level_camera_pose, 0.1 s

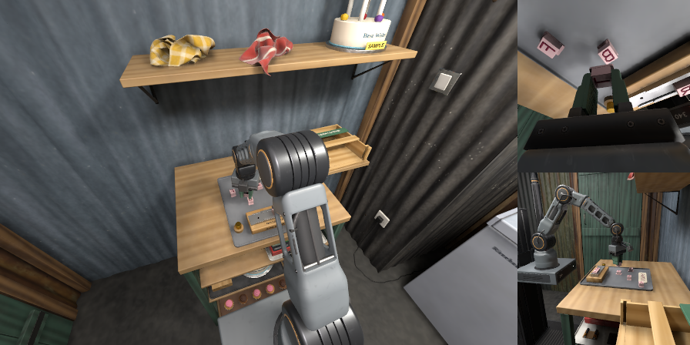R -47 587 524, -1 100 1, 98 1 -19, 23. Base. Camera 1523, 0 67 74, 100 0 0
R488647381499600501598501481023 B500500500

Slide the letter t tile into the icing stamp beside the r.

R489646377500600500580501441011
